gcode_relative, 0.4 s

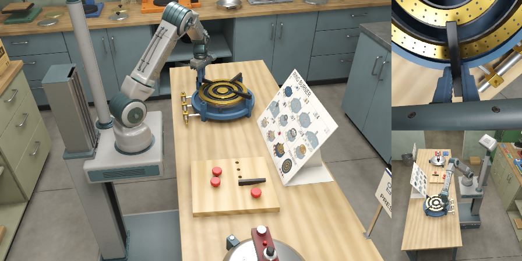R 379 441 118, 0 0 -100, -70 -71 0, 11. Base. Camera 258 -1050 922, 4 80 -60, 100 -9 -5

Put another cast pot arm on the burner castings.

G91 G1 X0.0 Y-0.7 Z0.0 A0.0 B0.0 C0.0 S25.3
